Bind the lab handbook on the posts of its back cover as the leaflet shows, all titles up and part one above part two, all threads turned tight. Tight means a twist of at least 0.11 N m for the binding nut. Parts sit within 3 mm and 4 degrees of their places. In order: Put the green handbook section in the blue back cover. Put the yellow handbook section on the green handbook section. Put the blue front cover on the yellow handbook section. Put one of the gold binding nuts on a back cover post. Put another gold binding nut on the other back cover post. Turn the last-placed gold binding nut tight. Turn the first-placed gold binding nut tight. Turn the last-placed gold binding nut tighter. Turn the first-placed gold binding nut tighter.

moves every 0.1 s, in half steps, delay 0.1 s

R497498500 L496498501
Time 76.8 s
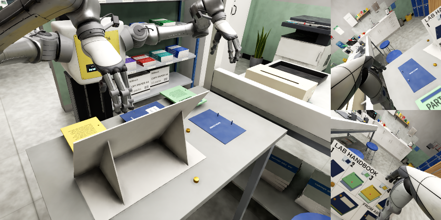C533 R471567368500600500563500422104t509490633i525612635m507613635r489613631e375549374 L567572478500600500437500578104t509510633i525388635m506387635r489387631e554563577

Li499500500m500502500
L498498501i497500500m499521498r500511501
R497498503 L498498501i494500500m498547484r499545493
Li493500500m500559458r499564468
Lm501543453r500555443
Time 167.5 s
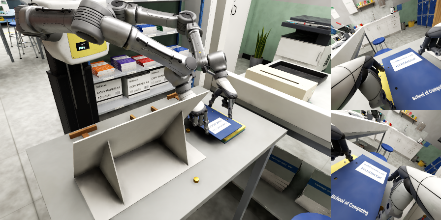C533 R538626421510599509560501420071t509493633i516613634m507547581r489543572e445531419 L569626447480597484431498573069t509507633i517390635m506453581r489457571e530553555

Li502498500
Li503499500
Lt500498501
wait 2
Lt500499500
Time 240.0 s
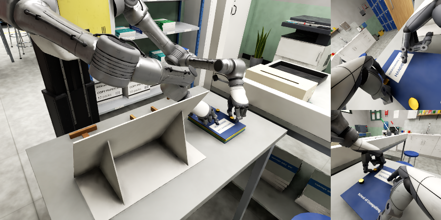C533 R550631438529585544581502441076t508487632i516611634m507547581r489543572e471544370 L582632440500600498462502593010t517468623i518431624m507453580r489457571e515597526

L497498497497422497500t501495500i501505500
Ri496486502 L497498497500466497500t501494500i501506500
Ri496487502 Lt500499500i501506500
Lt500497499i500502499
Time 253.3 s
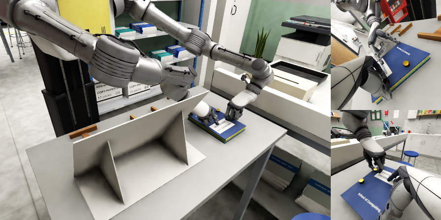C533 R550631438529585544581503441076t508487632i516611634m507547581r489543572e471544370 L582633439497600497592503539003t518463622i518434623m507453572r489456564e541563496

L497498500503542500500t500501500i500501500m500500502r500500502
L497498500503518500500t500502500i500500499
L498500501503490500500
L498500501503448500500t500502500i500500499
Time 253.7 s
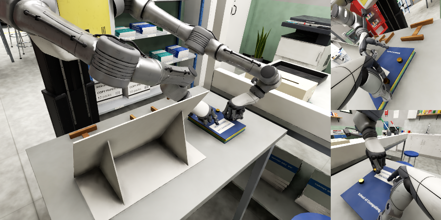C533 R550631438530585544581502441076t508487632i516611634m507547581r489543572e471544370 L582633439497600498598504522005t517464622i518432623m507453574r489456566e541559486

L498498504502414499500t500504500i500497500
L498498507500400500500
L498498504497396500500
L497500500496396501500t500502500m500500503r500500502e462552622
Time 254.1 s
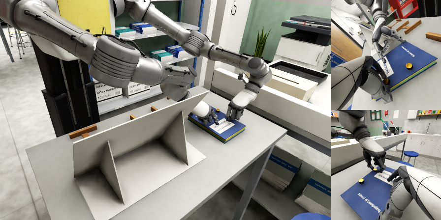C533 R550631438530585544581502441076t508487632i516611634m507547581r489543572e471544370 L583633439498600499569502572010t517467622i518430623m507453574r489456566e540569508

Ri497486503 L497498500496396501500m500500504r500500504
L496498501497396500500m499500505r500500504
L496500501496396498500r500500503e438560566
L496500498496396498500
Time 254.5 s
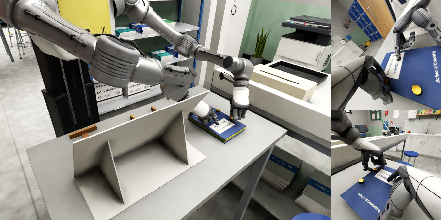C533 R550631438529585544581503441076t508487632i516611635m507547581r489543572e471544370 L583633440500600498494502600011t517469622i518429623m507453579r489456570e528581533

L496500498497396497500e425582501
Ri497487502 L496498498497396497500
L496498498497412497500
L497498497500448497500
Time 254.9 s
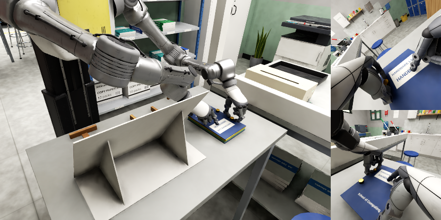C533 R550631438530585544581503441076t508487632i516611634m507547581r489543572e471544370 L582632440502600497431503573011t517469622i518429623m506453580r489456571e514597531

hold
hold
hold
hold
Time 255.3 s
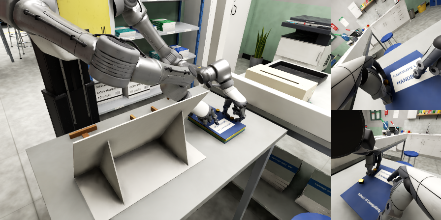C533 R550631438530585544581503441076t508487632i517611634m507547581r489543572e471544370 L582633440503600498426503567011t517469622i518429623m506453580r489456571e512598529

hold
hold
L500500500
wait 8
Ri496486503
Lt500498501i499502501
L499500498500502500500t501496501i500504501
Ri496487502 Lt501496500
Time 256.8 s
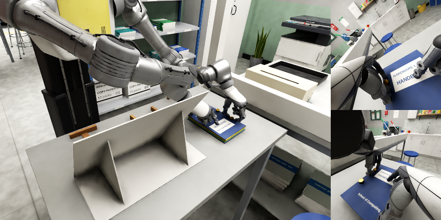C533 R550631438529585544581503441076t508487632i516611635m507547581r489543572e471544370 L582633440503600498426503567011t517469622i518429623m506453580r489456571e512598529

L499500498500500500500t501494500i501506500
L499500498500516500500t500499500i501506500
L500500497500558500500i500506500
L502500499500596500500t500497499i500502499e576420543
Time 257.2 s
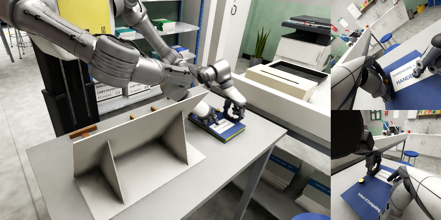C533 R550631438529585544581503441076t508487632i516611635m507547581r489543572e471544370 L582633440503600498432503573005t517466623i519435625m506453579r489456571e516595532

L503502500501614502500t501492497i501504497m500500499r500500499
L501502502500618503500t501488496i501508496m500500497r500500497e586408484
L502500499500618503500t501488496i501509496
L500500497498620504500t501489497m500500497r500500497
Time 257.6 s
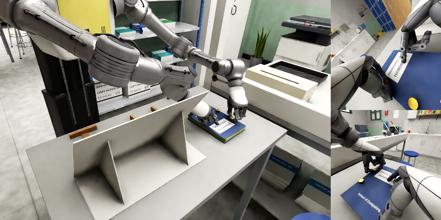C533 R550631438529585544581503441076t508487632i516611634m507547581r489543572e471544370 L582633440501600498505502600003t517464622i519435623m506453578r489456569e532577531

L500498497500620503500t501490497m500500497r500500497
L499500496500620503500t501490497m500500497r500500497
L499500496501620502500t501491497m500500497r500500497
R494526500 L499500496501606502500t500494498i501506498m500500499r500500499
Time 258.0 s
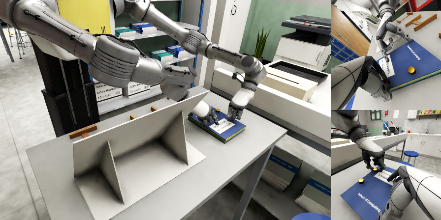C533 R550631438529585544581503441076t508487632i516611635m507547581r489543572e471544370 L582633439498600497578503563003t517463622i519435623m507453574r489456565e541565504

L497498497504574502500t500499500i500501500m500500501r500500501
L497498500504542502500t500501500i500500501m500500502r500500502
L498498501503518500500t500501500i500499500
R494524502 L498500501502488499500t500501500
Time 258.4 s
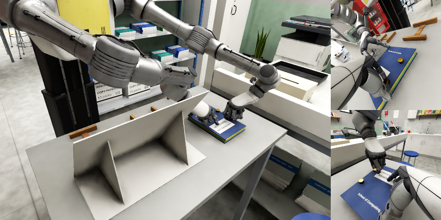C533 R550631438530585544581503441076t508487632i516611635m507547581r489543572e471544370 L582633439496600498598504522004t517464622i518433624m507453574r489456566e541558485

L498502501502444499500t500502500i500500499
L498500504502406499500t499504500i499497500
L498498507500386500500t499505500i499496500
L498498504497382500500i499495500e469556652
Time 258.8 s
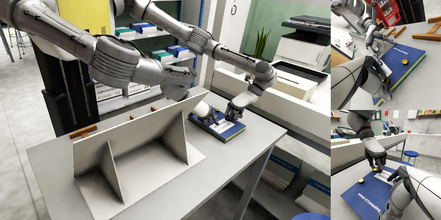C533 R550631438530585544581503441076t508487632i516611635m507547581r489543572e471544370 L582633439498600499585502553007t517466622i518433623m507453575r489456566e541565503

L498500501497382500500t500501500
L497500503497382500500i500499500m500500502r500500502
L496500501496382498500i500501500m500500503r500500503
L494498500495382497500t500498501i500501501m500500505r500500505e427576549
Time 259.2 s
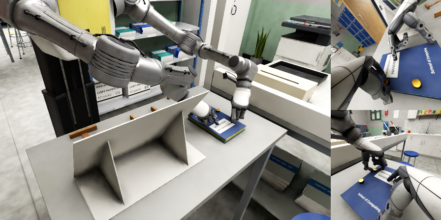C533 R550631438529585544581503441076t508487632i516611635m507547581r489543572e471544370 L583633440500600500507500600012t516469622i518428623m507453576r489456567e531578534

L495498497495382497500t501496501i501504501
L496498495496392498500t501495500r500500502
L497500497497422497500t501494500i500505500
L497500497500468497500t500499500i500506500
